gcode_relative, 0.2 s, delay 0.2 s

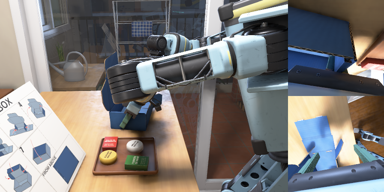R 465 -170 97, -1 7 -100, -96 -28 -1, 110. L 506 102 25, 49 12 -86, -22 98 1, 9. Base. Camera 87 892 496, 36 -86 -37, -93 -38 -1

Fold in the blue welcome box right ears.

T1 G91 G1 X6.7 Y1.9 Z-32.7 A0.0 B0.0 C0.5 S109.8
T2 G91 G1 X0.0 Y0.0 Z0.0 A0.0 B0.0 C0.0 S4.4
